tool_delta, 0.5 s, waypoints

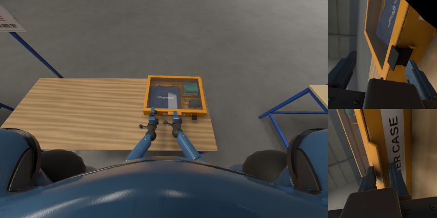R 97 843 438, 1 44 90, 0 90 -44, 27. L -86 801 428, 1 31 95, 0 95 -31, 91. Base. Head 0 60. Camera 926, 0 87 50, 100 0 0

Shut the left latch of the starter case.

R502518504492501500531 L502506502497500501494 B500500500 E500499
